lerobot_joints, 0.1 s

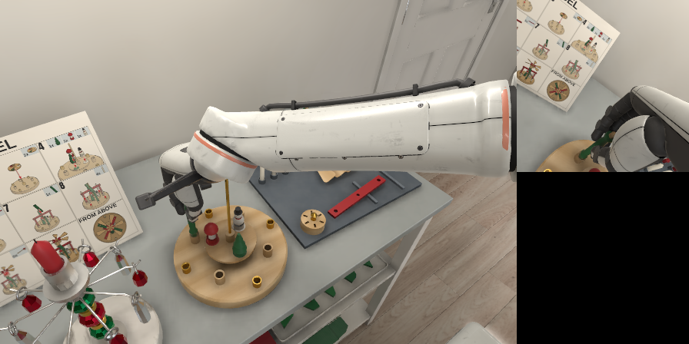R joints -33 10 101 -44 45 42, 621 296 140, 5 1 -100, 100 1 5, 6, tips 22 53 176, 34 80 178, 9 80 178, -14 60 81, -31 58 73. Torso joints 395. Base. Camera 188 417 644, 61 -40 -68, -55 -84 1
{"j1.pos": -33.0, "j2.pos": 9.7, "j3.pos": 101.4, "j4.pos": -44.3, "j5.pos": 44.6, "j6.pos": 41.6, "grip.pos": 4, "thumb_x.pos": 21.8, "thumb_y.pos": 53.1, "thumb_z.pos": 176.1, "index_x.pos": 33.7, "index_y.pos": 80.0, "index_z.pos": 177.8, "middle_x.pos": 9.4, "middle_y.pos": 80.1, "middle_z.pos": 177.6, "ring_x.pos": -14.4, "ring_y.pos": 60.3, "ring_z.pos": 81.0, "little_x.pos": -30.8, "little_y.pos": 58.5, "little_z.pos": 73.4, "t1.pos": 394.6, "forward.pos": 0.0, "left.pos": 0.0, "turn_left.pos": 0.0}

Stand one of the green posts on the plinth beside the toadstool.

{"j1.pos": -33.0, "j2.pos": 9.8, "j3.pos": 101.4, "j4.pos": -44.4, "j5.pos": 44.6, "j6.pos": 41.7, "grip.pos": 5, "thumb_x.pos": 21.8, "thumb_y.pos": 52.1, "thumb_z.pos": 176.1, "index_x.pos": 33.7, "index_y.pos": 81.0, "index_z.pos": 177.8, "middle_x.pos": 9.3, "middle_y.pos": 81.1, "middle_z.pos": 177.6, "ring_x.pos": -15.1, "ring_y.pos": 60.7, "ring_z.pos": 80.3, "little_x.pos": -30.5, "little_y.pos": 59.2, "little_z.pos": 72.6, "t1.pos": 394.6, "forward.pos": 0.0, "left.pos": 0.0, "turn_left.pos": 0.0}
